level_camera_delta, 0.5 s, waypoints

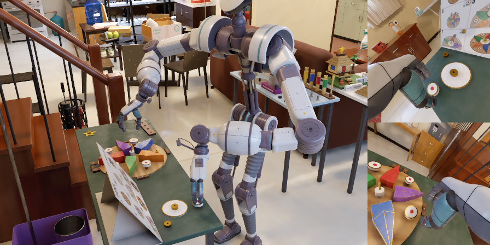R -330 911 1848, -1 100 -1, -99 -1 -13, 54, tips 22 21 153, 30 95 155, 5 96 155. L 24 955 1282, 0 100 1, 3 -1 100, 66, tips 21 -15 153, 30 -101 154, 6 -101 155. Camera 1819, -1 43 90, 100 3 0

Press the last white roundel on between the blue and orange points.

R440449669500475499501t500500500i500500500m500500500 L500509499499497500501t500500500i500500500m500501500
